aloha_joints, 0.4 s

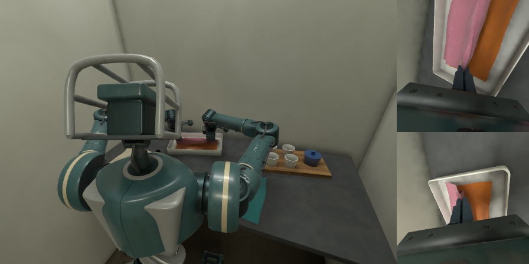R joints 97 26 -97 84 -106 72 -32, 605 -98 57, 44 2 -90, -89 -7 -45, 2. L joints 106 23 -109 86 80 -68 -20, 594 92 58, 44 2 -90, -89 -5 -44, 2. Torso joints 252. Base. Camera -320 -234 635, 85 20 -49, 19 -98 -6
[1.841, 0.395, -1.906, 1.501, 1.400, -1.179, -0.347, 0.02, 1.684, 0.451, -1.687, 1.469, -1.854, 1.259, -0.560, 0.02, 0.252, 0.000, 0.000, 0.000]

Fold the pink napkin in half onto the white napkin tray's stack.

[1.825, 0.420, -1.934, 1.610, 1.317, -1.159, -0.234, 0.00, 1.672, 0.495, -1.731, 1.590, -1.917, 1.222, -0.457, 0.00, 0.253, 0.000, 0.000, 0.000]
